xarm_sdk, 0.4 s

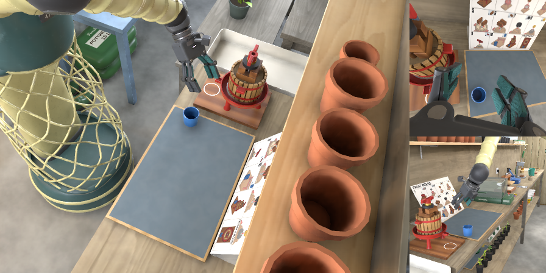R 644 158 210, 61 -14 -78, -22 -98 0, 76. Base. Camera 962 -488 1010, -22 49 -84, 86 51 8
arm.set_servo_cartesian([643.6, 157.6, 209.9, 179.8, -38.5, -12.4])
arm.set_gripper_position(574)
base.move(0.0, 0.0, 0.0)

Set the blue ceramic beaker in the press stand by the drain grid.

arm.set_servo_cartesian([628.2, 135.4, 135.1, 180.2, -45.3, 2.0])
